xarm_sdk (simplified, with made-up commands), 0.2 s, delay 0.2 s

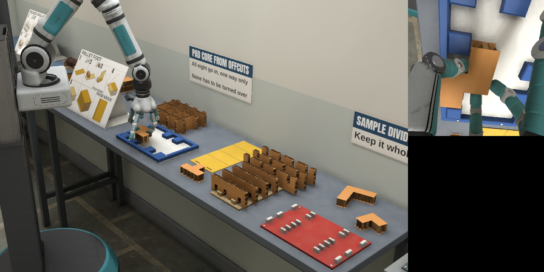R 451 -96 76, 1 0 -100, 93 -37 1, 40, tips 0 -28 146, 109 -36 133, 17 23 147, -17 23 147, -108 -35 134. Base. Camera 91 -2161 976, 26 87 -41, 96 -29 0
arm.set_servo_cartesian([450.9, -96.1, 76.5, 179.5, -0.3, 68.3])
arm.set_gripper_position(216)
arm.move_thumb(0.0, -28.3, 146.5)
arm.move_index(109.2, -35.6, 132.6)
arm.move_middle(16.5, 22.6, 146.6)
arm.move_ring(-16.6, 22.6, 146.6)
arm.move_little(-108.0, -35.4, 133.6)
base.move(0.0, 0.0, 0.0)

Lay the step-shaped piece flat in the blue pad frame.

arm.set_servo_cartesian([450.3, -96.5, 69.0, 179.5, -0.3, 68.3])
arm.set_gripper_position(201)
arm.move_thumb(0.0, -26.7, 145.9)
arm.move_index(110.9, -36.1, 130.9)
arm.move_middle(15.6, 21.5, 146.4)
arm.move_ring(-15.7, 21.5, 146.4)
arm.move_little(-110.4, -36.1, 131.3)
base.move(-0.1, -0.1, 0.0)
